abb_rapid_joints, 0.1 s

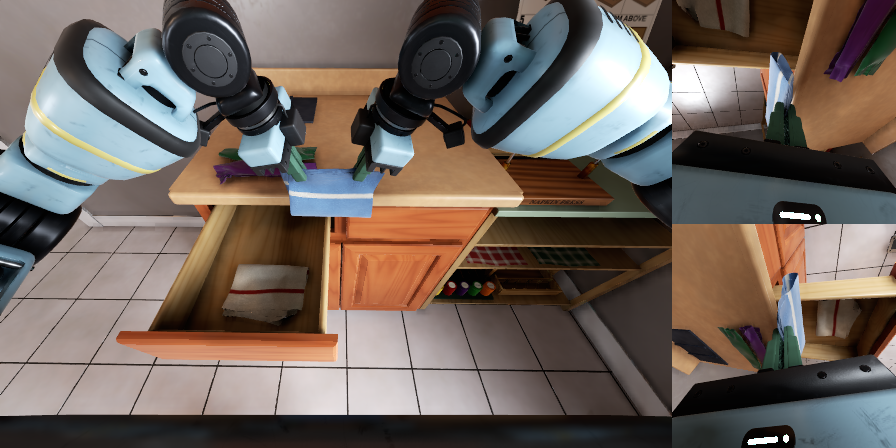R joints 126 27 -77 101 86 -84 -19, 544 -43 1017, 30 28 -91, -95 -2 -31, 3. L joints 114 27 -61 104 78 -97 -23, 539 65 1020, 30 -27 -92, 95 -5 32, 3. Torso joints 358. Base. Head 0 49. Camera 209 0 1256, 66 0 -75, 0 -100 0
T_ROB_R: MoveAbsJ [126.0,27.4,-76.5,101.2,85.6,-84.2,-19.1], vmax, fine, tool0;
T_ROB_R: g_MoveTo 3.1;
T_ROB_L: MoveAbsJ [114.4,26.8,-60.7,103.9,77.8,-96.8,-23.4], vmax, fine, tool0;
T_ROB_L: g_MoveTo 3.4;
Set_torso [357.7];
Set_base [0.0,0.0,0.0];
Set_head [0.0,48.6];

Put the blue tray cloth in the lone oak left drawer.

T_ROB_R: MoveAbsJ [126.1,27.5,-76.5,101.2,85.6,-84.4,-19.1], vmax, fine, tool0;
T_ROB_R: g_MoveTo 0.0;
T_ROB_L: MoveAbsJ [114.5,26.7,-60.8,103.8,77.8,-97.0,-23.3], vmax, fine, tool0;
T_ROB_L: g_MoveTo 5.1;
Set_base [-1.7,34.1,0.0];
Set_head [0.2,48.6];
